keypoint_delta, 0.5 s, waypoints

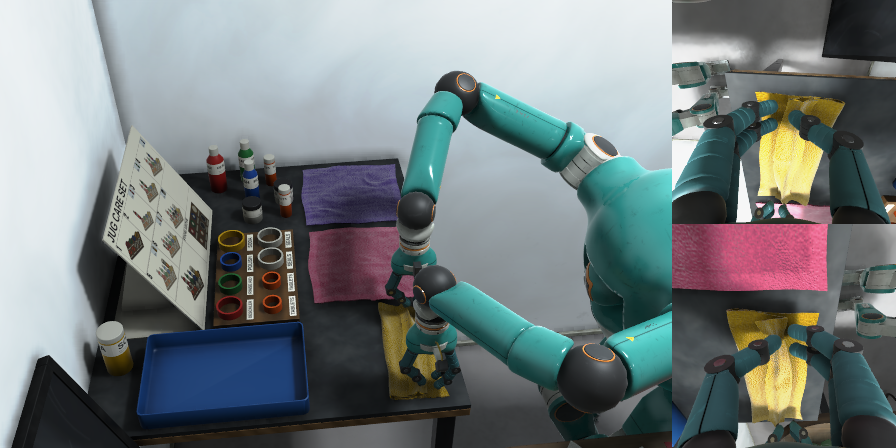R 130 1069 1107, 0 100 -1, 99 0 10, 7, tips 0 -11 142, 12 12 144, -12 13 144. L 145 1072 904, 1 100 1, -100 1 -9, 11, tips 0 14 144, 12 -15 145, -12 -14 146. Base. Camera 1110, -2 61 79, 100 3 0

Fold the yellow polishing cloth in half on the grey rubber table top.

R527505503490501499511500501t500493503i500505502m500504503 L513504504496500499509499500t500504502i500498501m500498501 B500500500
